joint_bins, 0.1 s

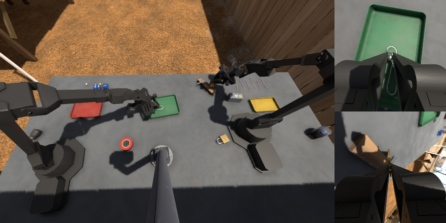R joints -3 -3 140 -115 -47 140, 365 -349 927, 28 65 -71, 9 72 69, 1. L joints 63 24 103 22 21 145, 272 -14 892, 13 -55 -83, -98 -17 -3, 8. Camera -96 -10 1509, 46 -7 -88, -16 -99 0

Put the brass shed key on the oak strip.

128 132 129 131 130 121 0 128 130 126 128 128 128 0
